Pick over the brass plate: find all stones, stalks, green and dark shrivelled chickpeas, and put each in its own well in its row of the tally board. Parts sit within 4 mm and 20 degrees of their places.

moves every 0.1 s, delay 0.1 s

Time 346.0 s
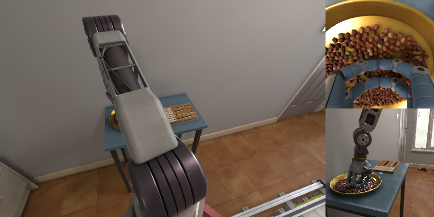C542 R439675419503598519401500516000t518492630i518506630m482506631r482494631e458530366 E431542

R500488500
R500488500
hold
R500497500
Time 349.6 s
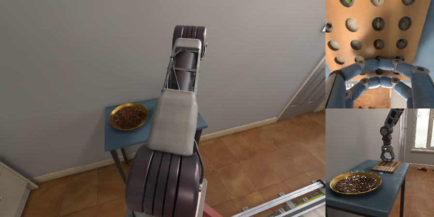C542 R549672442519598505473500596000t518492630i518506631m482506631r482494631e523539378 E431542

Rt500499500i500501500m500501500r500499500
hold
Rt500498500i500502500m500502499r500498499
Rt500498500i500503500m500503499r500497499
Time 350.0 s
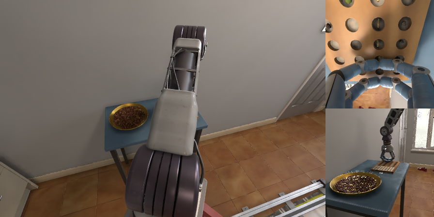C542 R549672442519598505472500596000t518492630i518507631m482507632r482493632e523539378 E431542

Rt500499500
hold
hold
hold
R494497500500498500500
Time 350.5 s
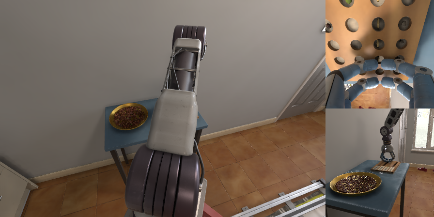C542 R549672442519598505472500596004t518490630i518510631m482510631r482490631e523539378 E431542

R487494500500495500500
R476491500500490500500
R467491500500487500500
R457492500500485500500
